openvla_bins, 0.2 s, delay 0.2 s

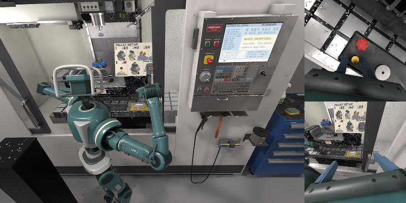R -29 -79 902, -11 -17 98, 96 -28 6, 110. L -630 54 1525, -9 60 79, 94 -21 27, 36. Base. Camera 1886, -3 -83 -55

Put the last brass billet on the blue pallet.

128 128 128 128 128 128 255 128 128 128 128 127 129 0 128 128 128
